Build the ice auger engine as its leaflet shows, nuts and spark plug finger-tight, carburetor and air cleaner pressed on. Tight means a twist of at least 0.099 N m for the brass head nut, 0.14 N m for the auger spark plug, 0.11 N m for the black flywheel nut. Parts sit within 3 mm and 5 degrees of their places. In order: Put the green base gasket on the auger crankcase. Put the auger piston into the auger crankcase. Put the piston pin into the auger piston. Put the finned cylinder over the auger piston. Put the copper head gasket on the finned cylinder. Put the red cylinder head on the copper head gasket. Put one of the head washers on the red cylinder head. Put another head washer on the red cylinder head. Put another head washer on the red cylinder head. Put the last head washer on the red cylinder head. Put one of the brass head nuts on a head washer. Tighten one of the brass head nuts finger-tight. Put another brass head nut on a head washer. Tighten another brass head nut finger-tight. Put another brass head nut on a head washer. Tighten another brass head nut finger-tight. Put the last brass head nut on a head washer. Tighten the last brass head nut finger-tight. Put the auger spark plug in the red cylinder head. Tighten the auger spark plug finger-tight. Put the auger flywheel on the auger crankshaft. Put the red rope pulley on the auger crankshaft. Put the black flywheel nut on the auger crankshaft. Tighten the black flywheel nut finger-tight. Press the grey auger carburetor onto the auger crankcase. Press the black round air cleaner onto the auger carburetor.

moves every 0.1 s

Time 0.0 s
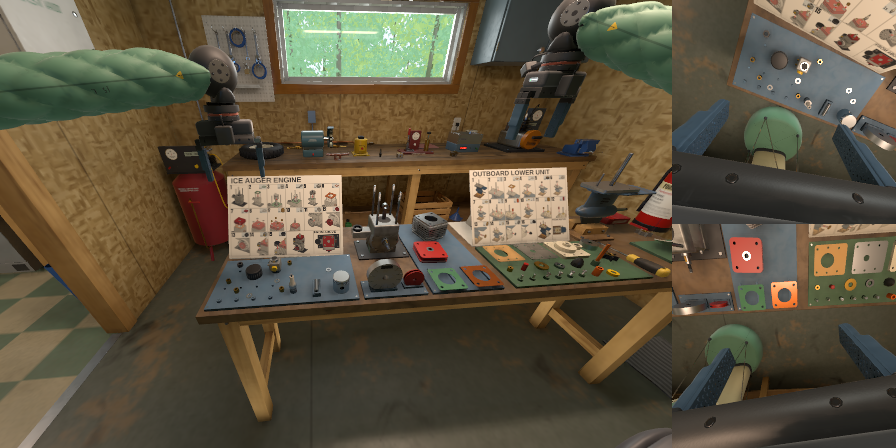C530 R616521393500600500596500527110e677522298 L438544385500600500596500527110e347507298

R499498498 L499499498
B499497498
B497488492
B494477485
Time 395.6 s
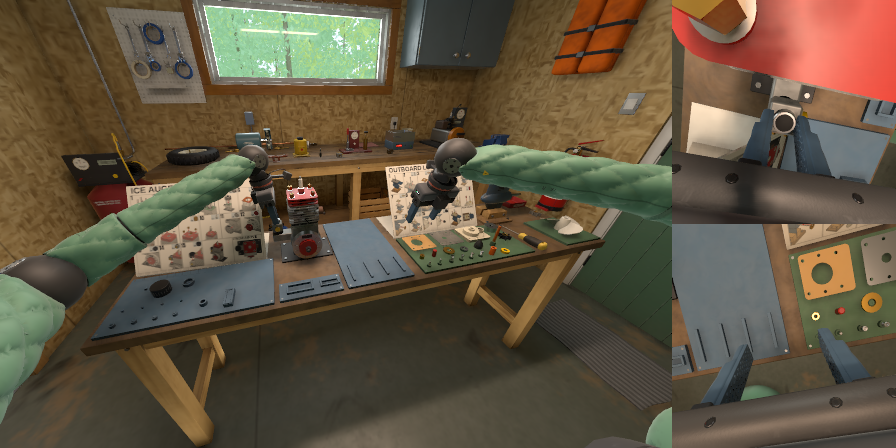C530 R564582402491594533597500526070e673539314 L447594421517598505525500403023e362575323

L500504499
L499502499500500500511
hold
L499501499
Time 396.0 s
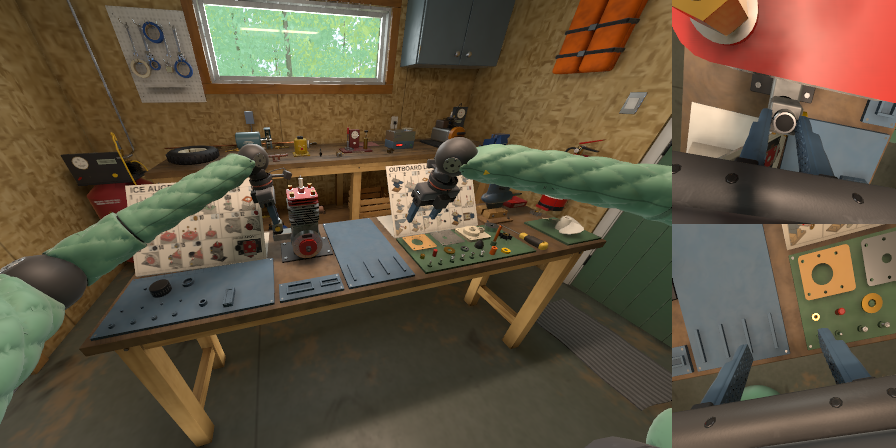C530 R564582402491594533597500526070e673539313 L447594420517598505525500403033e362574322

hold
hold
hold
L500492497
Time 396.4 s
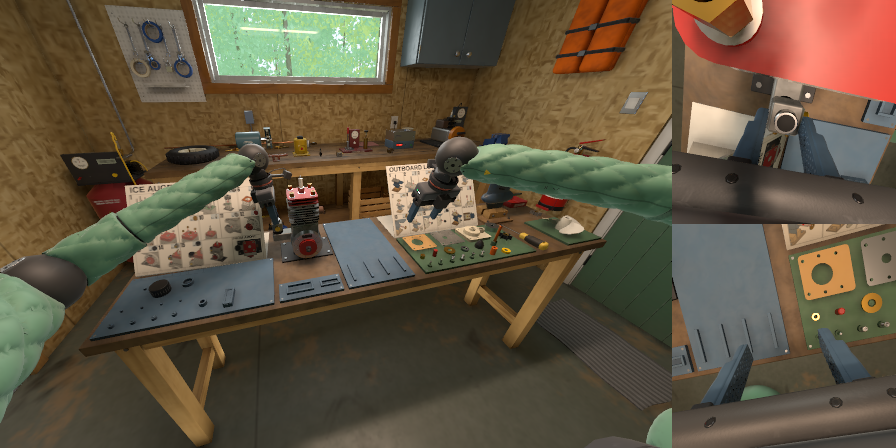C530 R564582402491594533597500526070e674539312 L447594420517598505525500403034e362574322

L498482496
L491475493e498486501
L481475488e490489494
L468483480e480498485
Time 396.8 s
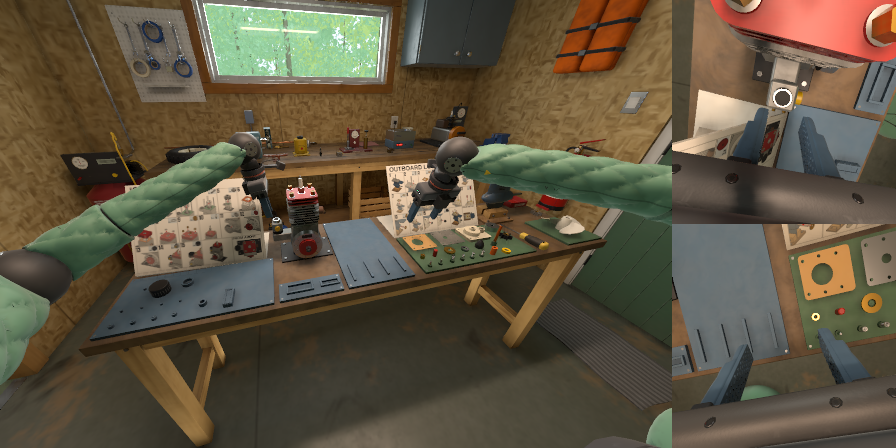C530 R564582401491594533597500526070e673540312 L442585416517598505525500403034e358570320

L459493473500500500530e472504477
L453502470e467506471
L454507471
L454512471
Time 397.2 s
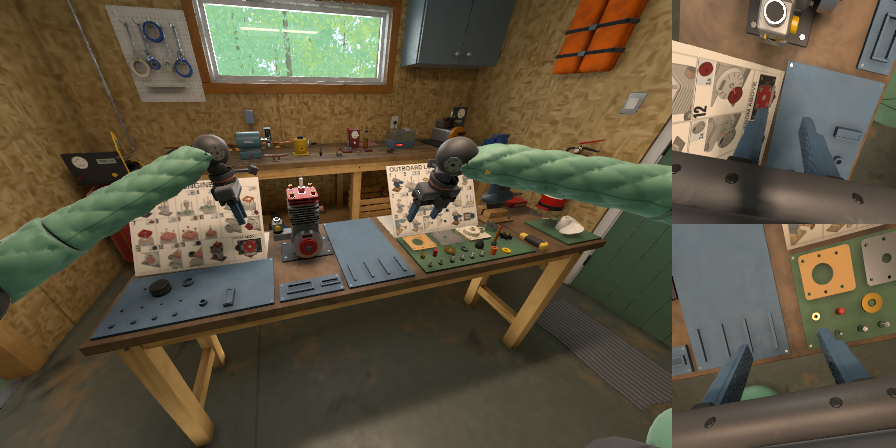C530 R565581402491594533597500526070e674539312 L425586406517598505525501403034e344571307

L454514471
L454516470
L456517471
L456518472e476507464
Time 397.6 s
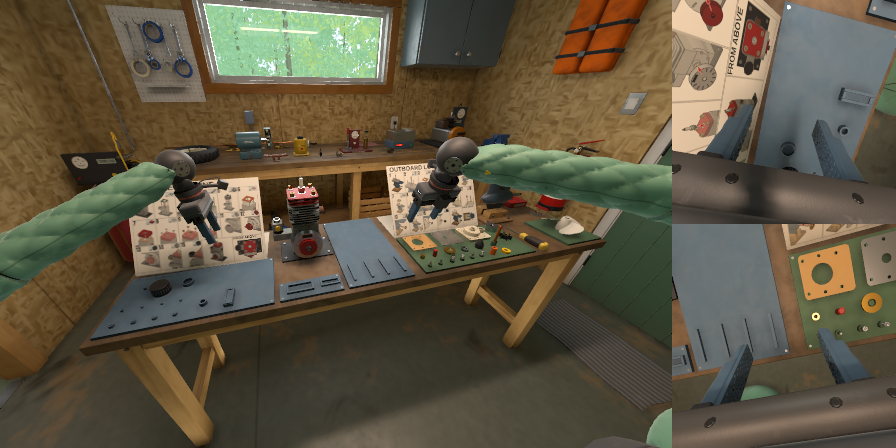C530 R565582402491594533597500526070e674539312 L404594392517598505525501403064e331576290

L455519471e476506461
L456520472e479507462
L455522472e480508460
L457521473e483505463
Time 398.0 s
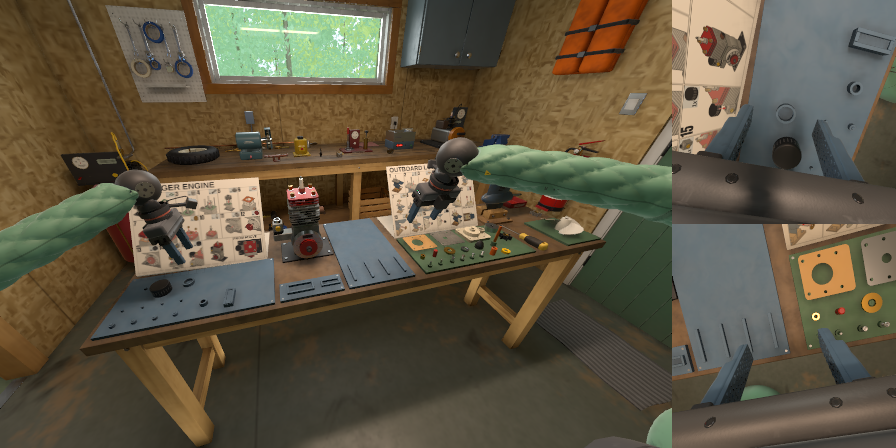C530 R565582402491594533597500526070e674540312 L385604381517598505525501403064e320579271

L459522473
L464520476
L469517481
L478512486
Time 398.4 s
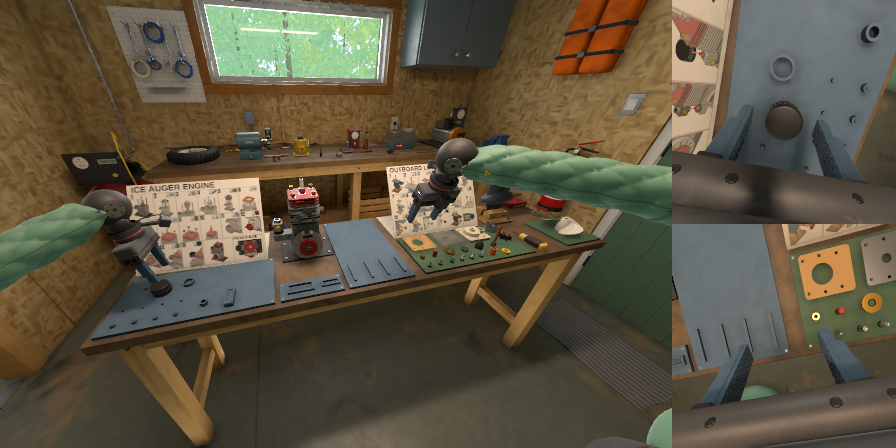C530 R565582402491594533597500526070e675540313 L372611373517598505525500403064e314580255

L487507491
L494503495
hold
hold
hold
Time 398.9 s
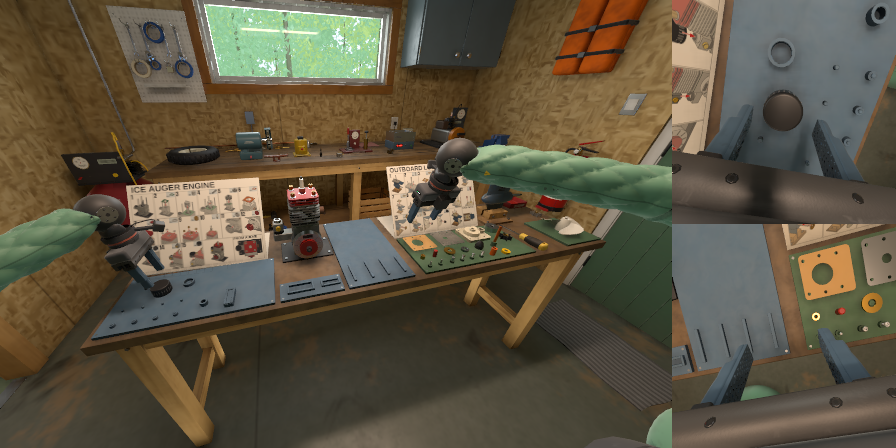C530 R565582402491594533597500526070e674540313 L369614370517598505525500403064e313580252

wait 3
L500499500
hold
L500499499
hold
L500500499
L500508499
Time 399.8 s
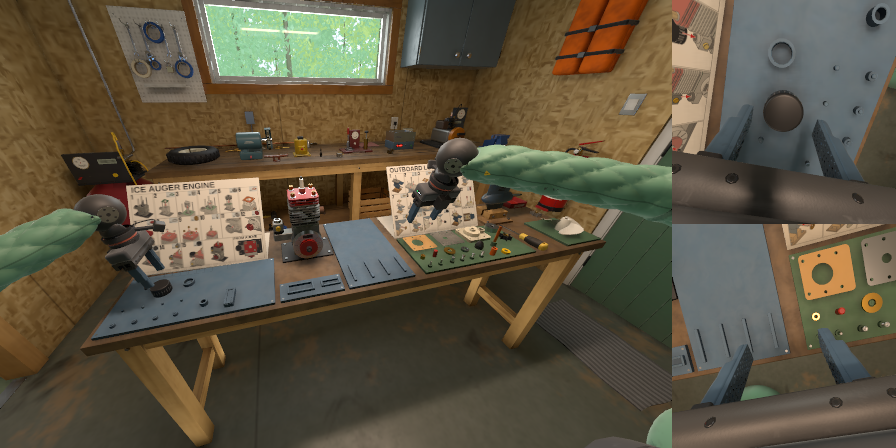C530 R565582402491594533597500526070e674540313 L369614371517598505525500403064e313580252

L500517498
L499520498
L499517499
L500512499
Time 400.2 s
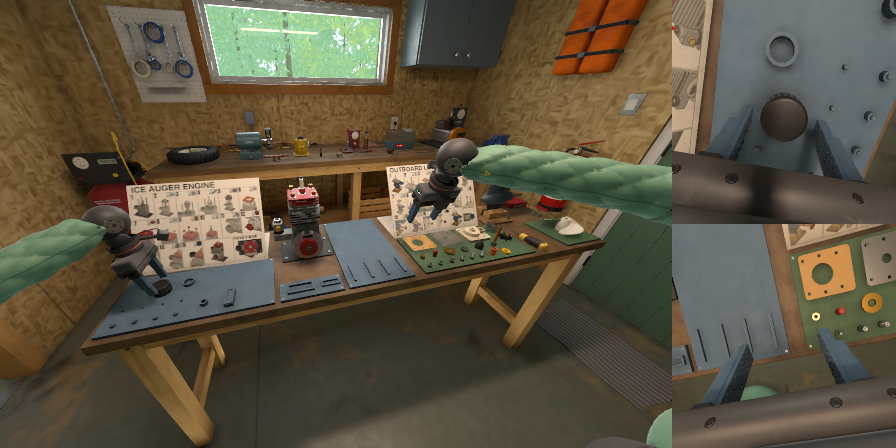C530 R565582402491594533597500526070e674540313 L369622370517598505525500403064e313583251

L500506499
L500501499
hold
L500499499500500500474
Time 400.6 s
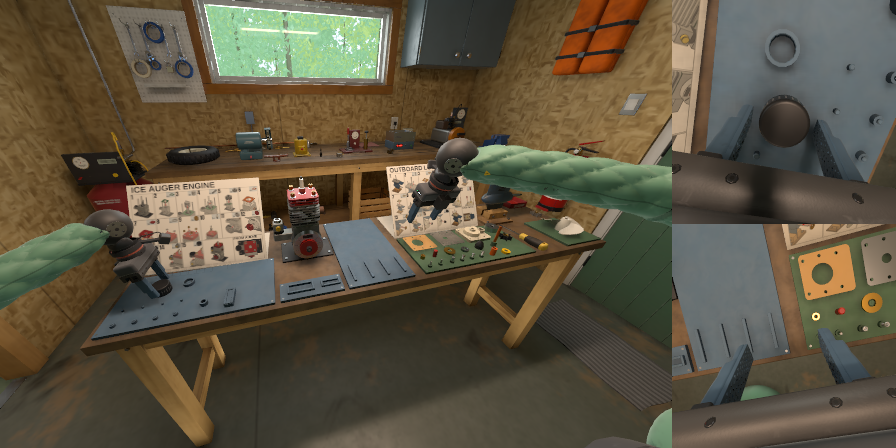C530 R565582402491594533597500526070e674540313 L369624371517598505525500403064e313584251

hold
hold
hold
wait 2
L500490499
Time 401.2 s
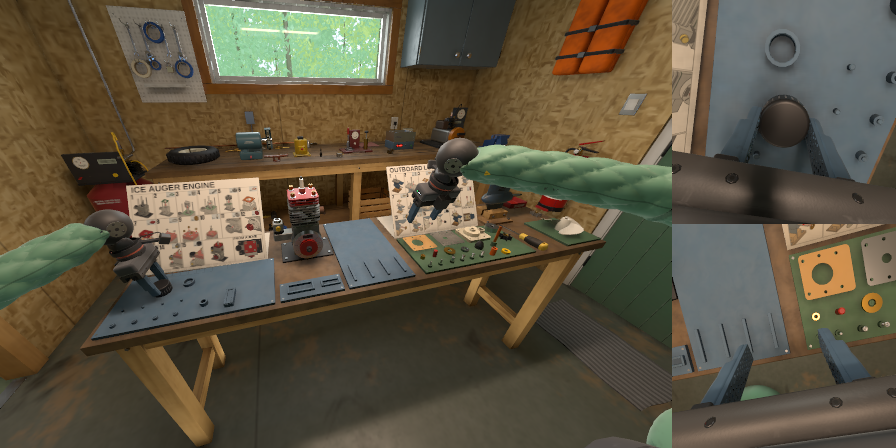C530 R565582402491594533597500526070e674540313 L369624371517598505525500403047e314584251

L502480500
L507473503
L513470507e505492520
L524467514
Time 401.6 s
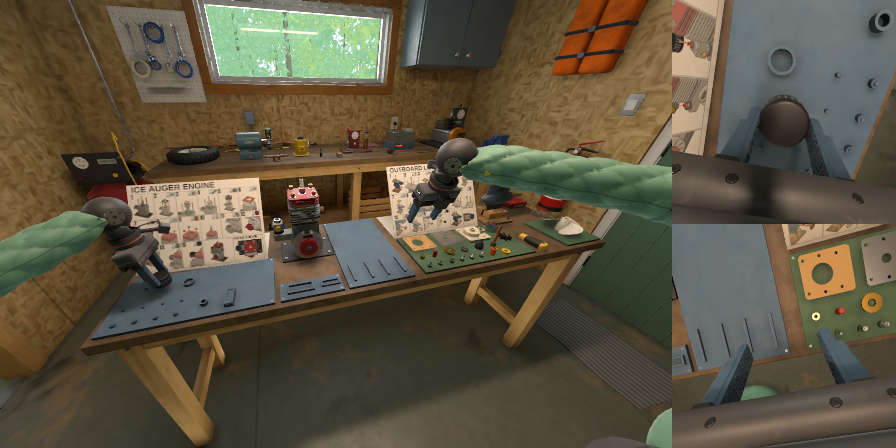C530 R565582402491594533597500526070e674540313 L372614372517598505525500403047e314581254

L533466520
L540468524
L542471525
L543473526e523494548
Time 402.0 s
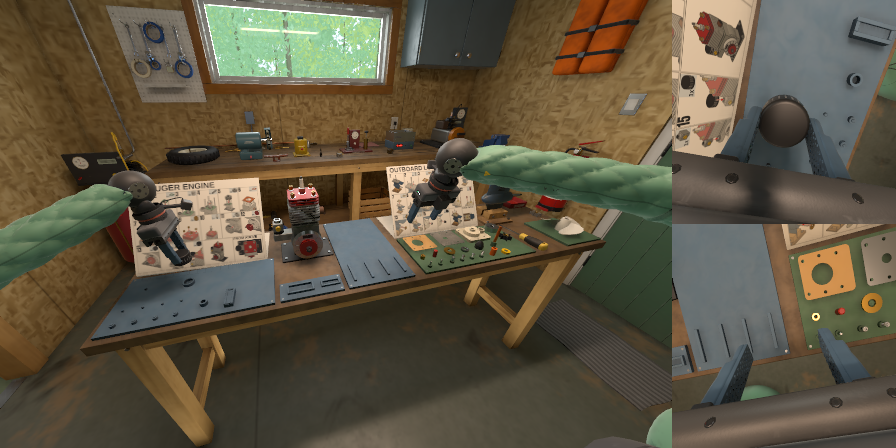C530 R565582402491594533597500526070e674540313 L385603381517599504525500403047e321579271

L544476526e525492548
L545478527
L545480527
L544482527
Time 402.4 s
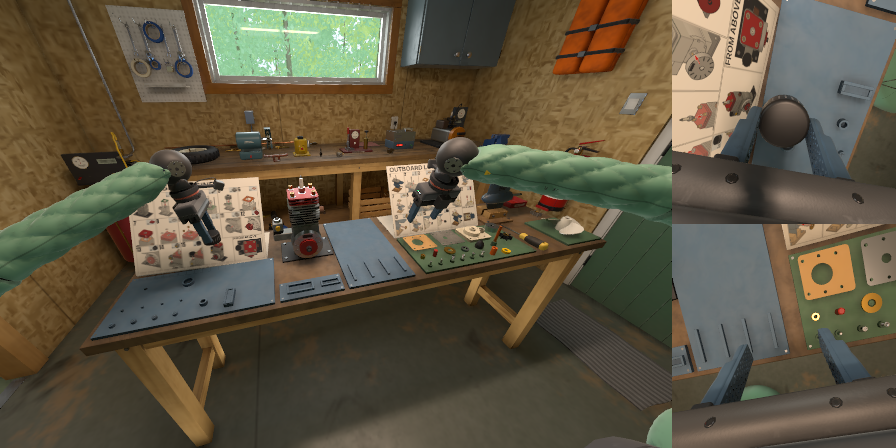C530 R565582402491594533597500526070e674539312 L406592394517599504525500403047e331575290

L545484527
L545486527
L547488528e538494541
L548491528e540493540
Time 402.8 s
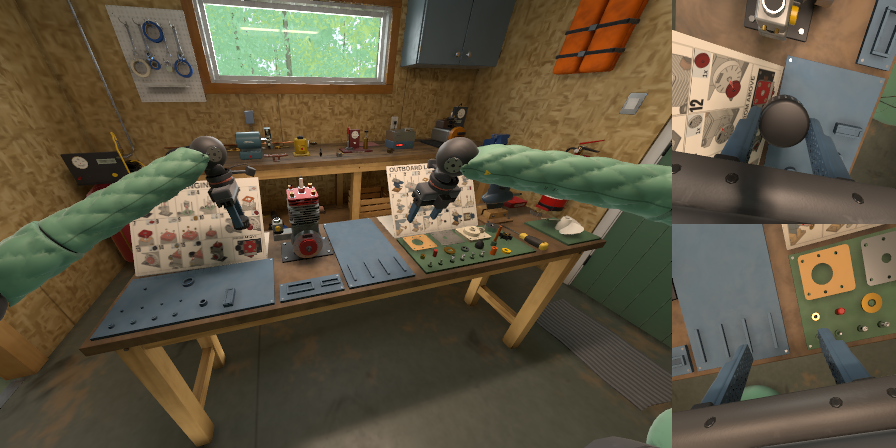C530 R565582402491594533597500526070e674539312 L423587405517599504525500403047e345572308

L545494527501499500500e539494536
L540497524
L532499519
L524500514
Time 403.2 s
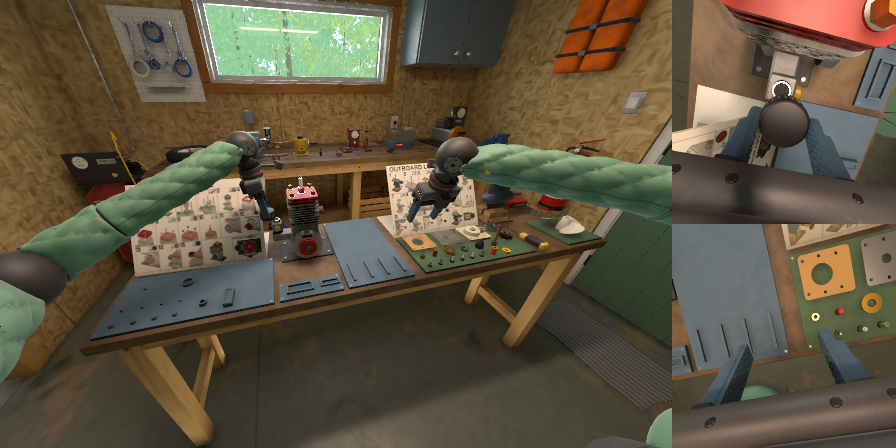C530 R564582402491594533597500526070e674539312 L443585417516599504526500403047e359570320

L515500509
L506499503
L502499500
hold
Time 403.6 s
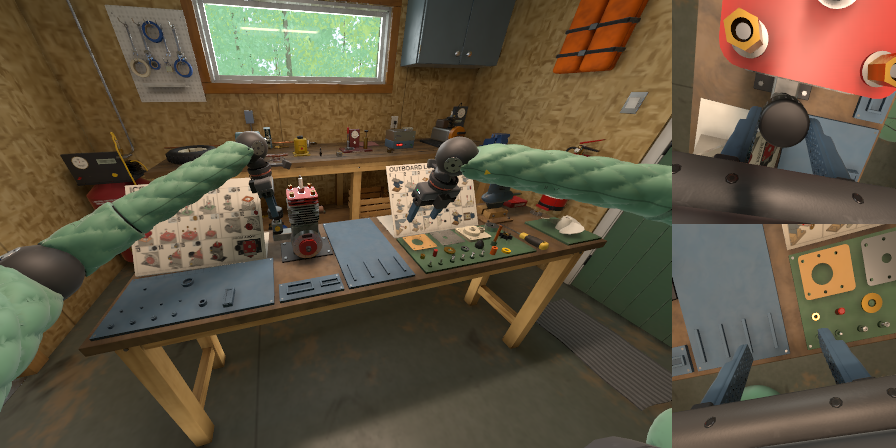C530 R564582401491594533597500526070e674539312 L448586420517598505526501403047e362570323

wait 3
L499498498
L498498498
hold
hold
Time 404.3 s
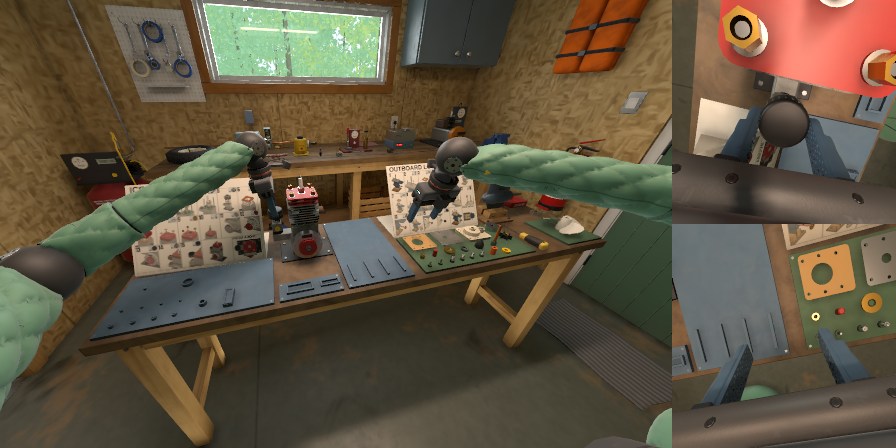C530 R564582401491594533597500526070e674539312 L447586420517598505526501403047e362570323

hold
L500502498
L500506498
L499508499
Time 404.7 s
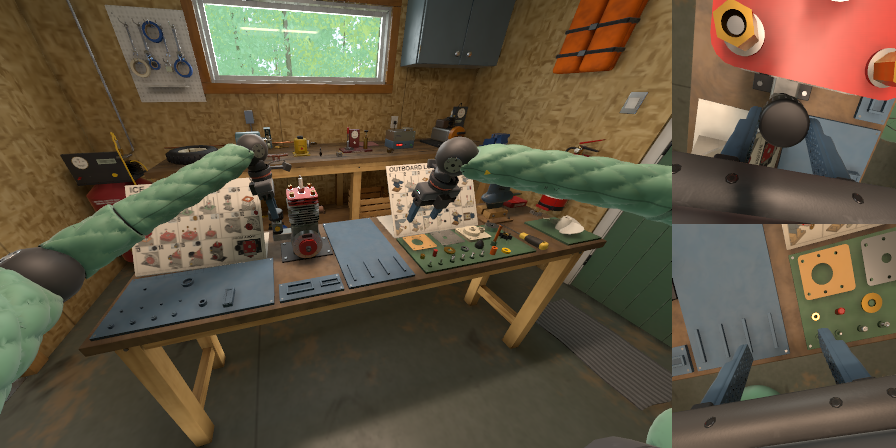C530 R564582401491594533597500526070e674539312 L447588420517599505526501403047e362571323

L499507499
L499506499
L500506498
hold
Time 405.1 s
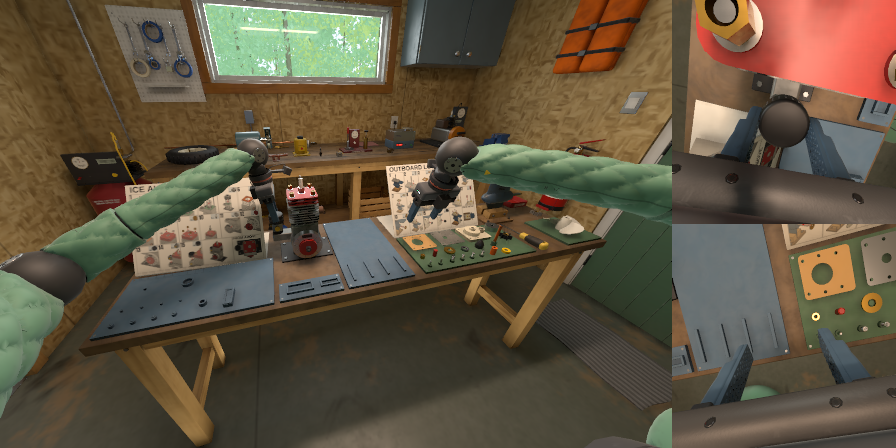C530 R564582401491594533597500526070e674539312 L447591420517598505526501403047e362572322

hold
L499500499499500499500
hold
L499500499500500500500
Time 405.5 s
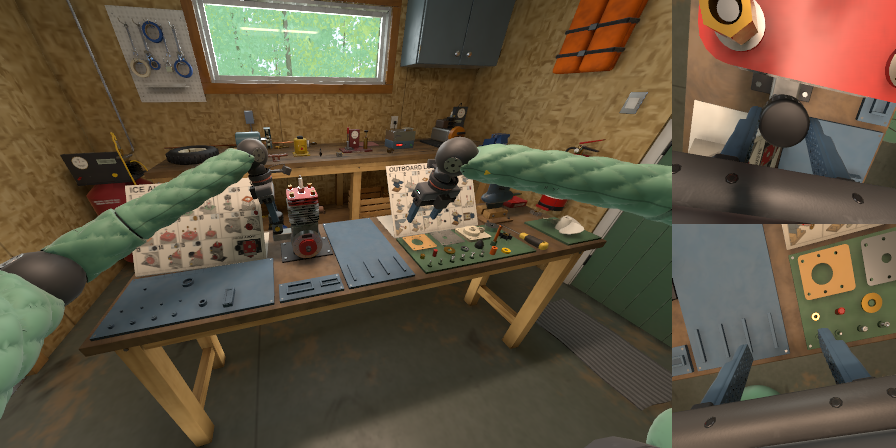C530 R564582402491594533597500526070e674539312 L447591420517598504526500403047e362573322

L500501499
L500504499
L500508499
L499512499
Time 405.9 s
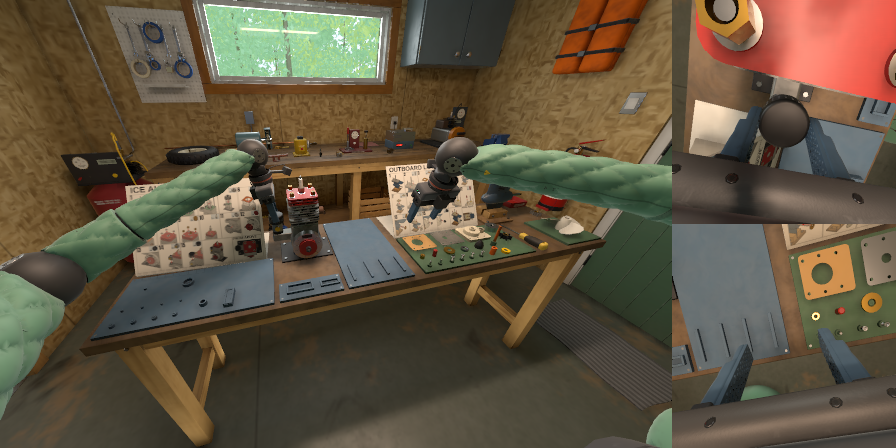C530 R564582402491594533597500526070e673539313 L447591420517598505526501403047e362573323

L499515499
hold
hold
L499511499
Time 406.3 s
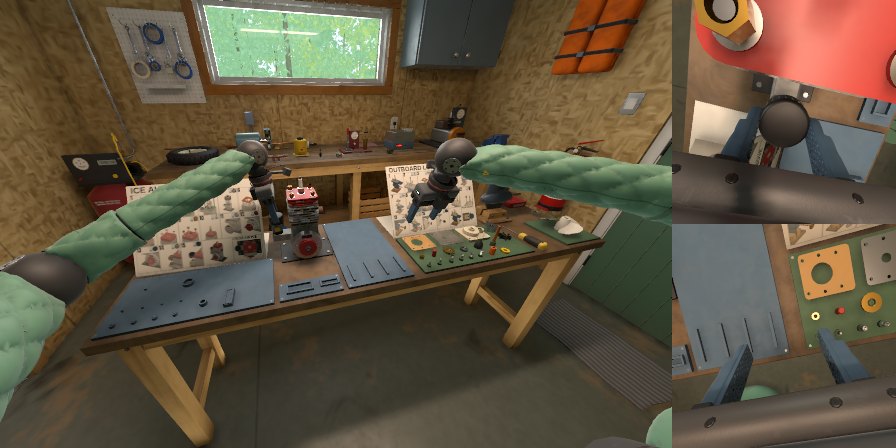C530 R564582402491594533597500526070e673539313 L447591421517598505526500403047e362573323

L499507499
L499504499e503500502
L499502498500500500513
L499501498500500500500
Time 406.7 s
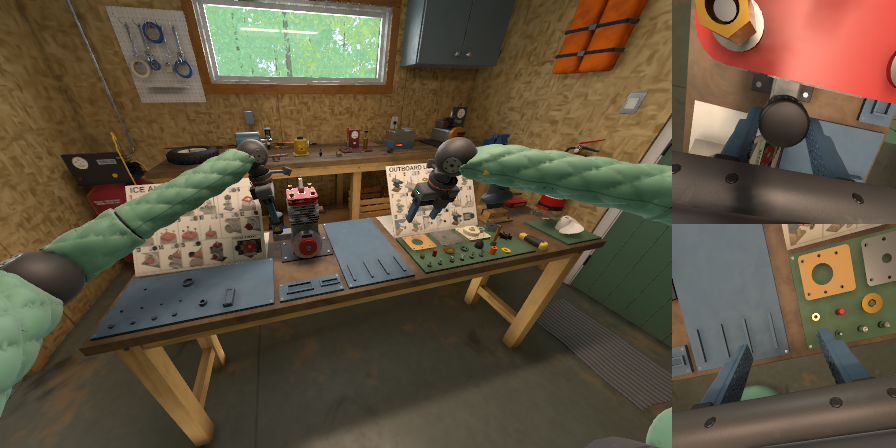C530 R564582402491594533597500526070e673539313 L447591420517598505526500403047e362572322

hold
hold
hold
hold
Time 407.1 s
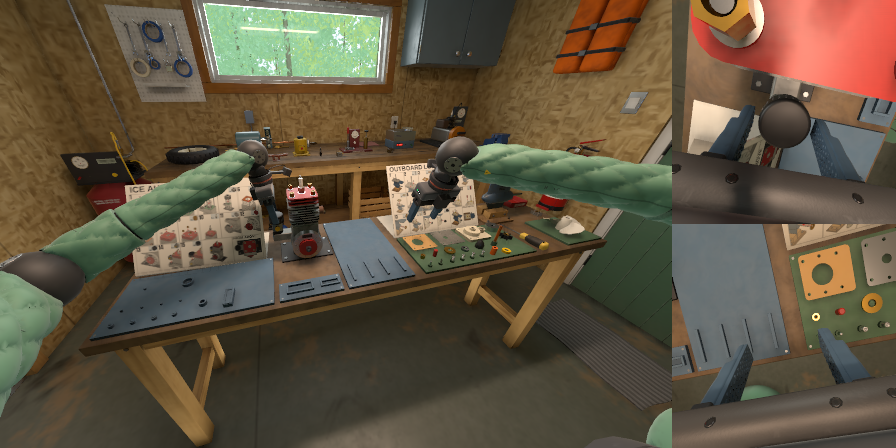C530 R564582401491594533597500526070e674539312 L447592420517598504526500403060e362572322

hold
hold
hold
L499490499
L498480498
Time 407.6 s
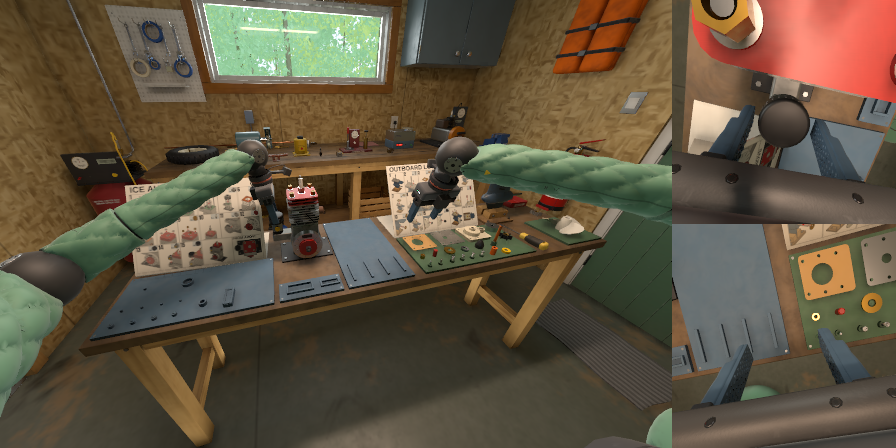C530 R564582401491594533597500526070e674539312 L447590420517598504526500403060e362572322

L491473493501500498500
L482472486501500496530
L469477478501500494500
L462484473502500493500e468506473
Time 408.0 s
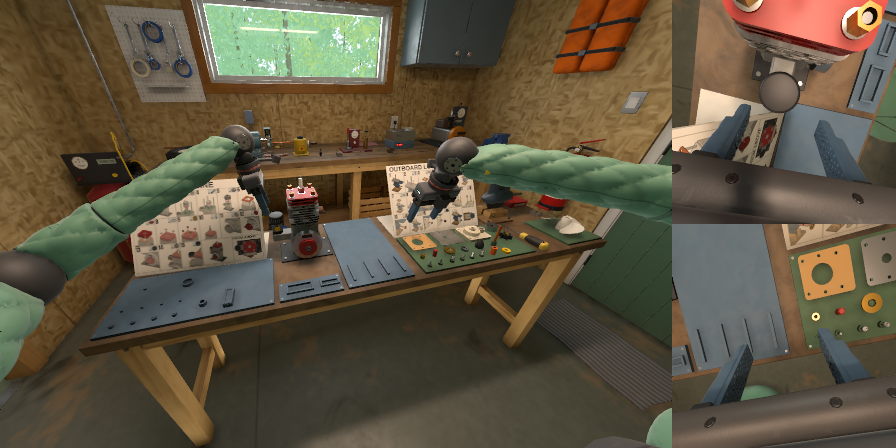C530 R564582401491594533597500526070e673539312 L440580415522597506526500403079e355570317

L458492471502500492500e465510468
L461496472502500492500
L467500476501500493500
L473501479501500494500
